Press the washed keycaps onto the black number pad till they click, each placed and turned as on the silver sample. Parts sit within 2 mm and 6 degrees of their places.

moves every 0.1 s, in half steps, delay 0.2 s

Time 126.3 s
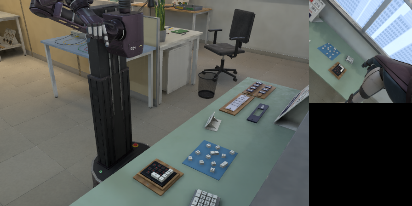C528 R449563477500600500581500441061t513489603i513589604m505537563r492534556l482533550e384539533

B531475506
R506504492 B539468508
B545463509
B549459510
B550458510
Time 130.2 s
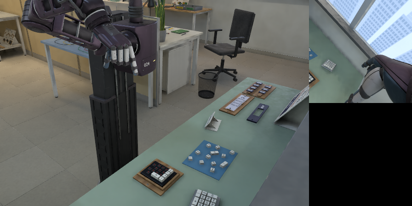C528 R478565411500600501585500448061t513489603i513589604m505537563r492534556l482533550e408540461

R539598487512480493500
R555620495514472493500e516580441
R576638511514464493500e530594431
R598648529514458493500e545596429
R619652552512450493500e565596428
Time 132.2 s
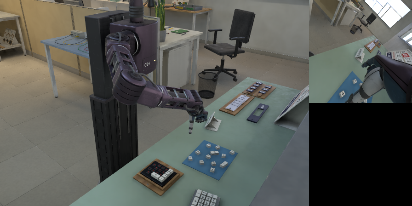C528 R544654483502600504546496589061t513489603i513589604m505537563r492534556l482533550e482585429

Re500500500
hold
hold
R506496499497486501500t500508501i500493501
R512494496497472501500t500512501i500489501
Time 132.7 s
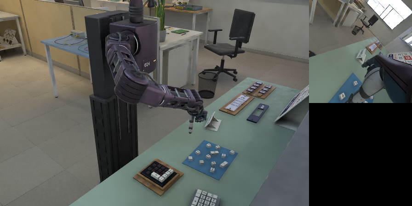C528 R544654483502600504545496589061t513489603i513589604m505537563r492534556l482533550e483584430

R516496494500456500500t500514501i500486501
R518498495500446500500t500512500i500487500
R517498496500434500500t500512500i500487500
R517500496500428500500t500513500i500488500
R514508497500422500500t500505500i500497500e570510535
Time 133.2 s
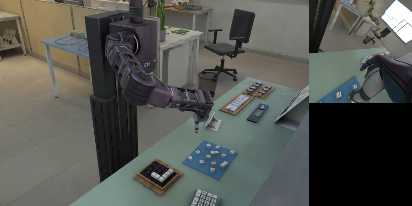C528 R547653482500600503508497600034t513507605i513570605m505537563r492534556l482533550e491588433

R512520496500424500500t501516498i501486498m500500498r500500498l500500498e576502541
R511554498498434499500t500501500i500496500m500500499r500500499l501500500e574504548
R508588498497448501500t500502500r500501500e571518555
R503598499497470501500t500506499i500494499r500500501e554530549
R502586501498486499500t501521494i502480494m500500498r500500498l500500498e530538538
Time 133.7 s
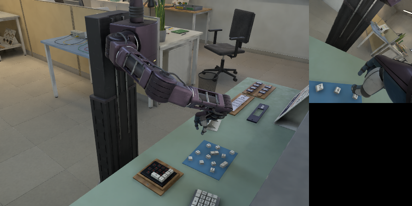C528 R550664480498600503451496587018t513518604i513559605m505537562r492534555l483533550e509591444

R500568500t500505499i500495499m500500501r500499500l499500500e516538527
R499550502t500494502i499508502r500500501
R499526502t499487503l500500501
R501508503
hold
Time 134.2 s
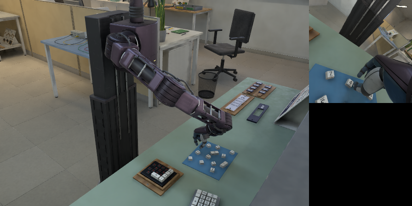C528 R550679480498600503445497584013t513522604i513557605m505537562r492533556l482533550e514599450

hold
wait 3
R498498503
hold
R500498504
hold
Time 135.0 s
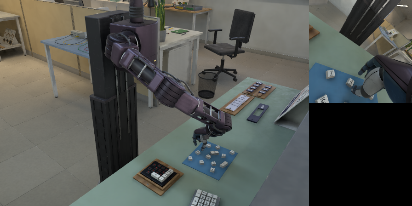C528 R550679480498600502445497584018t513518604i513560606m505537563r492534556l482533550e514599450

hold
hold
R496516500
R494530498
R496532500
R499522502
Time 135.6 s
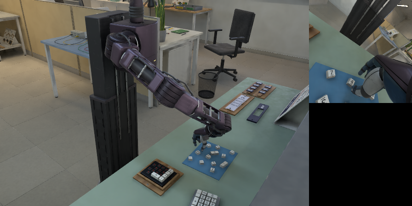C528 R550682480498600503446497584018t513518604i513560606m505537563r492534556l482533550e513601451

R499516502
R499510502
R500508500
R499506502
R499504502
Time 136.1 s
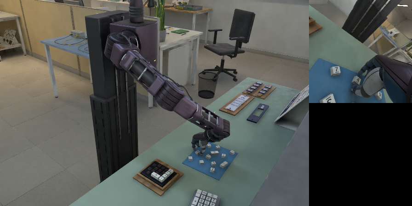C528 R550686480498600503445497584017t513519604i513560606m505537563r492534556l482533550e514604453

hold
hold
Rt500500501
R499502502
R499498502
R499498502t500505500i500494500
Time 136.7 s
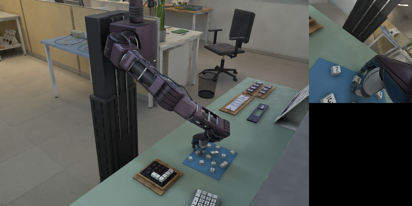C528 R550686480499600502445497584017t513519604i513560606m505537563r492534556l482533550e514604453

Rt500506500
Rt500506500i500494500
R500498504t500505500i500494500
Rt500505500i500494500
Rt500506500i500494500
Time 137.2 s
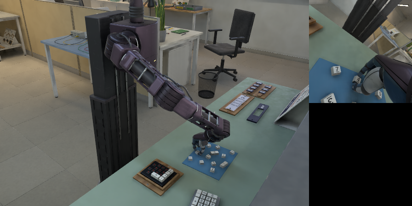C528 R549686480498600502445497584008t512525605i513553606m505537563r492534556l482533550e514604453

Rt500503499i500497499r500500499
Rt501504498i501496498m500500498r500500498l500500499
R499498502
R499492502t500504499m500500497r500500498l500501498
R499486502
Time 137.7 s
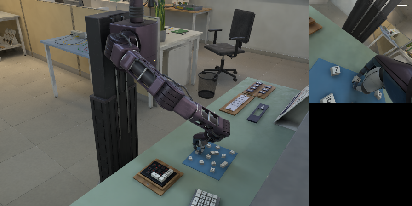C528 R549686480498600503445497584006t513526604i513551605m505537561r492534554l482533549e514604453

R501480503
R501478503
R501478503
R499484502
hold
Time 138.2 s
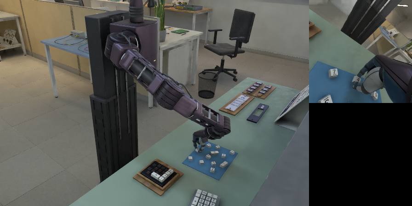C528 R550682480498600502445497584006t512526605i513551605m505537560r492534553l482534548e513601451

R499496502
hold
hold
R498476503500504500500e498478489
R496456500500510500500e486462474
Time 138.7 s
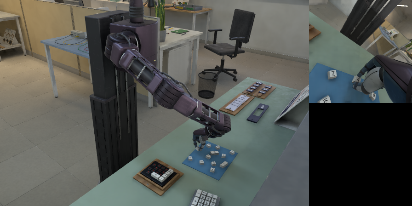C528 R549680480498600502446497584006t512526605i513551605m505537560r492534553l482534548e513600450

R487450491500528500500e464460456
R475460484500548500500e441466443
R466470478500564500500e421472438
R463482476500572500500e409478442
R464490475502578501500e405480448
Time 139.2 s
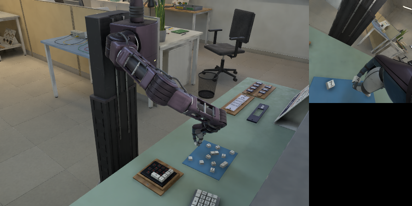C528 R545671477499600502472497596006t512526605i513551605m505537560r492534553l482534548e502592439

R462496473502580501500e407480457
R461498475500580500500t502504499r500501499e407478464
R461498475501578498500e411478472
R462500473500578500500e414480478
R465500473498576499500e424480485
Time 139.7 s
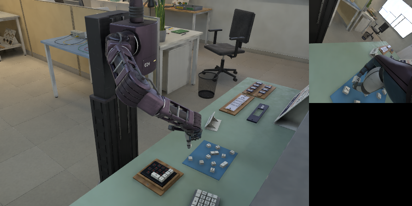C528 R536670470501600503539497592006t513526605i513551605m505537560r492534553l482534548e480586429

R471500482500562500500
R479498489501544498500e480466494
R484500492500534500500e483480496
R486498496502532501500e459506497
R483500494502536501500t499504499e427544503
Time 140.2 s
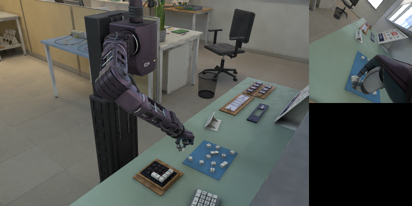C528 R529670465503600502577497563006t514526605i513551605m505537560r492535552l482534548e469580427

R474500485500550500500e398558511
R466502476497566501500
R465498470497576501500
R465498470498580499500
R466498471498582499500
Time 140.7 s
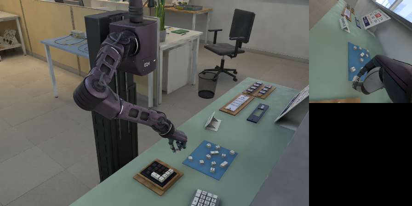C528 R522670460502600501598498522006t513526605i513551605m505537560r492535552l482534548e447592430

R465500473499582497500
R467504474499576497500
R467508477498572499500
R472512480500564500500
R476518485500554500500e511518502
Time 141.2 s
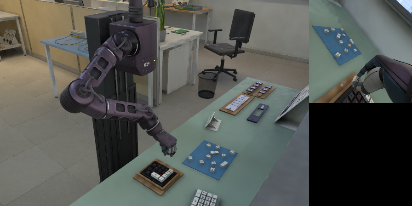C528 R513670453503600498590496456006t513526605i513551605m505537560r492535552l482534548e439596433

R485526490499536502500
R492530495499520502500
R496522500499508502500
R499510502
hold
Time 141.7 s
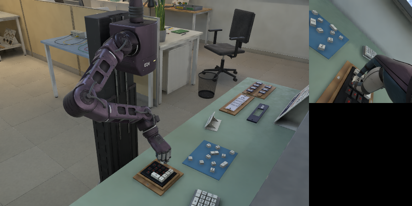C528 R509676450503600497573496432006t513526605i513551605m505537560r492535552l482534548e441601434

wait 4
R502500501500502500500
hold
hold
hold
R503500499500498500500
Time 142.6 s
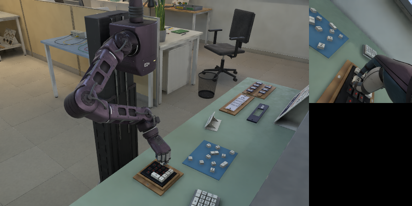C528 R509676450502600497573496431006t513526605i513551605m505537560r492535552l482534548e441601434

R504502498500496500500
R502506497500496500500
R501508498500496500500
R500512500
R500512500
R501510503
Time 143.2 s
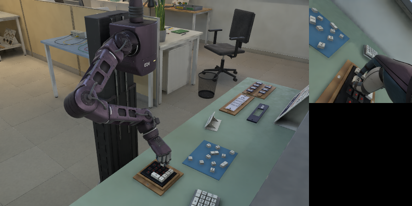C528 R510677449503600497575496434006t513526605i513551605m505537560r492535552l482534548e441601434

R501508503t501503499i500498499
Rt500501500i500499500
Rt500499500i500501500
Rt500497500i500503500
Rt500495500i500505500
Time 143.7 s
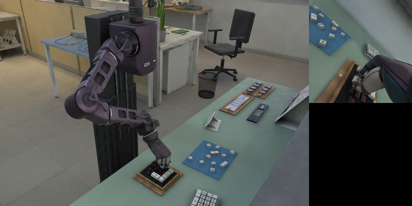C528 R510680449503600497575496434006t513526605i513552605m505537560r492535552l482534548e442602434

hold
Rm500500501r500500501l500500501
Rt500499500m500500502r500500502
hold
Rl500500501
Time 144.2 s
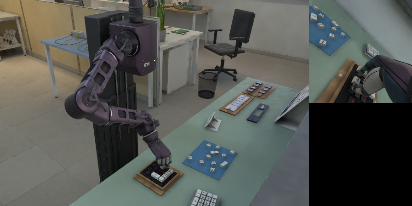C528 R510680449503600497575496434014t513521605i513557606m505537561r492535554l482534549e442602434

R502498501i499501500m500500501r500499501
R502492501
R502488501l501499501
R497486505506500506500
R493488507511500512500
R488490511515500517500
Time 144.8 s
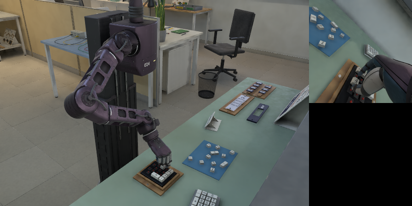C528 R509678450501600499575498434014t513521605i512558606m505537562r492534555l482533550e441601434

R486494515514500516500
R490498512510500511500
hold
hold
hold
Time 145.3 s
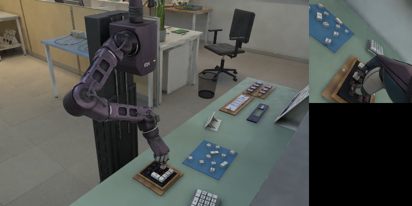C528 R506677452491599508574512434014t513521605i512558606m505537562r492534555l482533550e441599433

R499502502
R499504502
R499508502
R500510500
R500512500
R499516502
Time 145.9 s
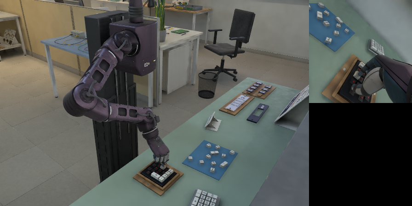C528 R506678452492599508574512434014t513521605i512557605m505537562r492534555l482533550e441599433

Ri500501500
R498512503501500503500i500502501
Ri500503501
hold
Ri500504501
R498506503i500505501
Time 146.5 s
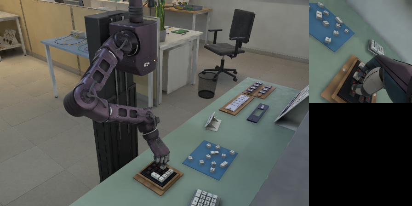C528 R507678452492599507574510434013t513521605i513555605m505537562r492534555l482533550e441600434

R498496503
R503482502500502500500
R514464500497502498500i500503501
R538458496494504494500i500499500
R568466491493508493500i500498500
R598480492491514492500e574534495
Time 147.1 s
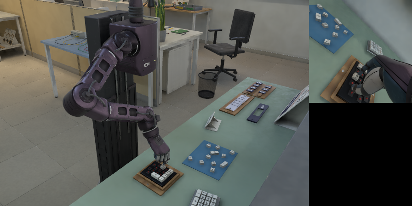C528 R508674452493600506574509433016t513521605i513560606m505537562r492534555l482533550e442598433

R619490496491518492500
R618494505493518493500i500499500
R596498517494516494500e598530510
R578498524493514496500e613484499
R570500524493512496500e632444494
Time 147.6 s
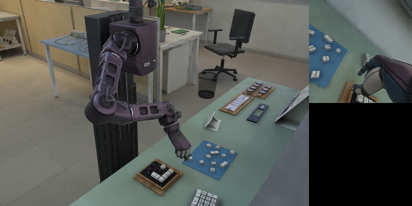C528 R535670451500600500564500423015t513521605i513558606m505537562r492534555l482533550e464608434

R583500537497516498500e666418511
R599498556498520499500e684416542
R604496579497522501500e688430580
R592498594499522502500e659446600
R577502606500520500500e635466615
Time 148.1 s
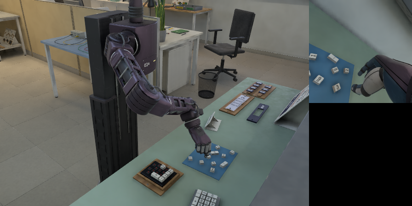C528 R555670460502600497554496416014t513521605i513558606m505537562r492534555l482533550e505592441

R563508609500518500500e607484619
R549522598500516500500e575508605
R535534579500512500500e548530588
R516542549
R507542523
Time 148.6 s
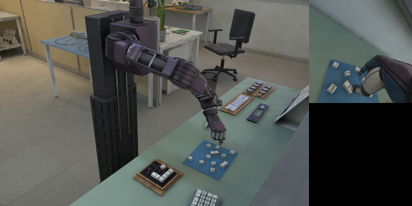C528 R572673484501600496539496408014t513521605i513558606m505537562r492534555l482533550e530590467

R500530507e495532508
hold
hold
hold
hold
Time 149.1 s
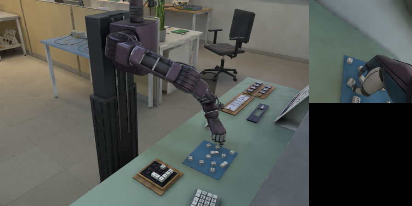C528 R574680489501600497538496407014t513521605i513558606m505537562r492534555l482533550e530596471

hold
hold
R497498501
hold
hold
R499500502
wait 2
R501510503500502500500
R502520504
R502524504e492530505
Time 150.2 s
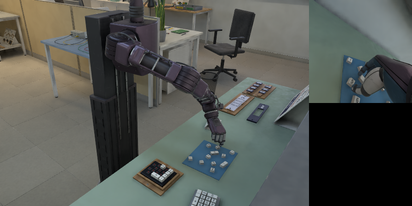C528 R574681488501600497537496407014t513521605i513558606m505537562r492534555l482533550e530597471

R501522503e490530501
R500516500e493524503
R497510501
R499504502
hold
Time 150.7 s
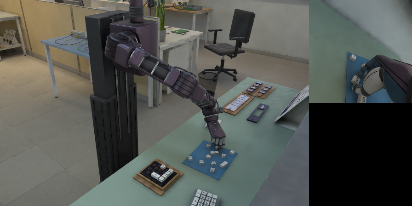C528 R574686489501600497537496407014t513521605i513558606m505537562r492534555l482533550e528602472

hold
Rt500504500i500495500
Rt500506500i500494500
Ri500493500
Rt500506500i500493500
Rt500505500i501493500
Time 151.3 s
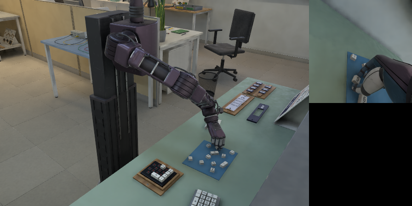C528 R574686489501600497537496407008t513524605i513553606m505537562r492534555l482533550e528602472

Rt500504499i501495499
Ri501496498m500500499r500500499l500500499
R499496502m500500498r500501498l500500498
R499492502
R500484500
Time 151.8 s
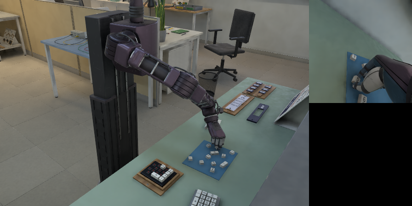C528 R574686489501600497537496407006t513526605i513551606m505537562r492534555l482533550e528602472

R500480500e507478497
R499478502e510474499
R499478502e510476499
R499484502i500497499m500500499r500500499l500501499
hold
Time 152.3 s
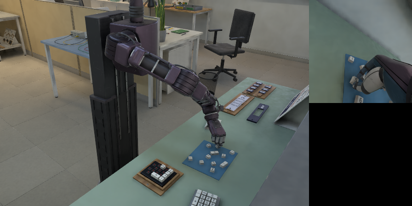C528 R574682489501600497537496407002t513528604i514548605m506537560r492534553l482533548e529598471

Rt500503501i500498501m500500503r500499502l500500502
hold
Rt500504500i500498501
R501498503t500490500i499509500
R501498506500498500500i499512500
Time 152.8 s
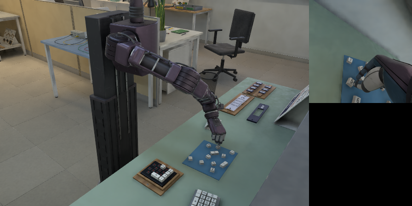C528 R574681489501600497537496407000t513532605i514546606m506537563r492533555l482533550e530597471

Rt500490500
R501498503500498500500
hold
hold
hold
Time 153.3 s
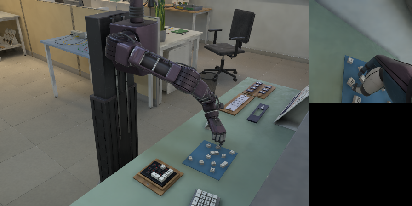C528 R574680489501600497538497408013t513522605i513557606m506537563r492533555l482533550e530597471

R501512503
R501522503498498499500
R501526503e491530506
R501522503e489528502
R499514502e491518499
R499508502500500500500
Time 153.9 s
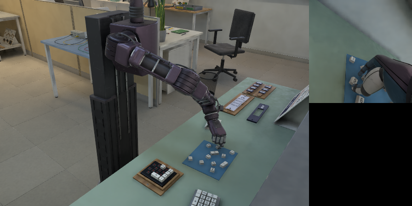C528 R574685489501600496539496408014t513521605i513557606m506537563r492533555l482533550e528601472

hold
hold
R499500502
Rt500506500i500493500
hold
Rt500506500i501493500
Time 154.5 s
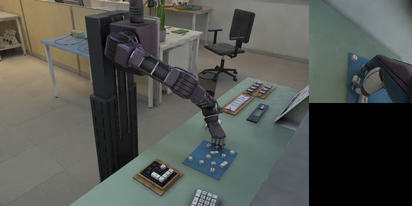C528 R574686489501600496539496408010t513523605i513555606m506537563r492533555l482533550e528603472

Rt500505500i501493500
Rt500503499i501495499m500500499
Rm500500498r500501499l500500499
R499498502m500500497r500501498l500500498
R499492502
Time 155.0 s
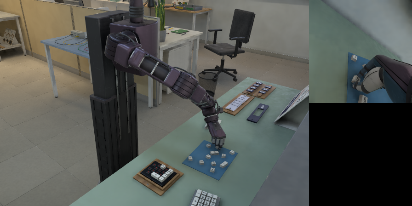C528 R574686489501600496539496408006t513525605i513551606m506537562r492534555l482533550e528603472

R499486502
R499480502
R499478502e507478497
R500478500e508474498
R501484503e507478500
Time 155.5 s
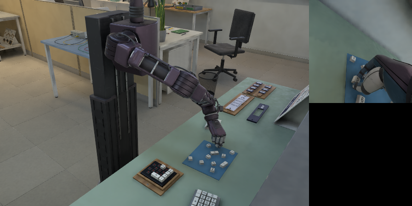C528 R574682489502600496539496408006t513525605i513550606m506537560r492534553l482533548e529600471

R499492502
R499496502
hold
hold
R498478499e503476492
